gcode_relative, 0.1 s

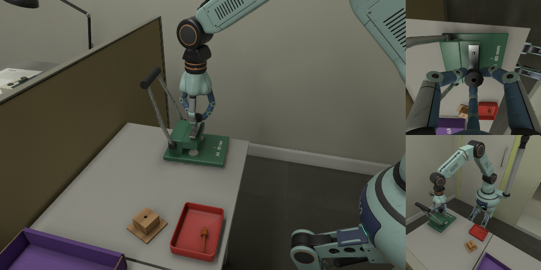R 527 -118 127, 1 0 -100, -90 45 -1, 27, tips 0 -20 145, 19 11 145, -20 11 145. Base. Camera 325 568 557, 21 -79 -57, -97 -26 0

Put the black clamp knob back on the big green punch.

G91 G1 X0.6 Y0.0 Z-2.4 A0.0 B0.0 C0.0 S12.6
